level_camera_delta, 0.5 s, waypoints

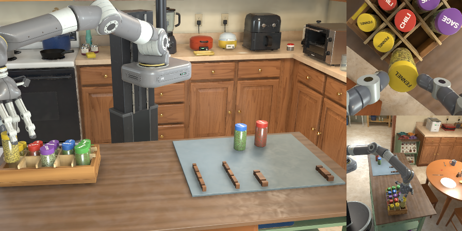R -534 473 1147, 4 100 -3, 76 -5 -65, 38, tips 0 -33 175, 30 95 176, 0 28 177, -30 94 176. Base. Camera 660, 0 35 94, 100 0 0

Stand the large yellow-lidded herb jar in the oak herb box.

R500548500500499500485t500514496i500500500m500478493 B500500500
